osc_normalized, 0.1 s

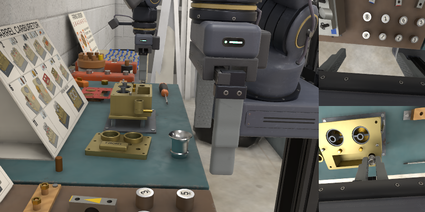R 344 -76 907, 0 0 -100, -1 -100 0, 14. L 260 587 988, 0 0 -100, 0 -100 0, 110. Base. Camera 331 936 1128, -4 -95 -30, -100 3 5

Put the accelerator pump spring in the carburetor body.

[0.000, 0.000, -0.008, 0.000, 0.000, 0.000, 0.81, 0.000, 0.000, 0.000, 0.000, 0.000, 0.000, -1.00, 0.000, 0.000, 0.000]
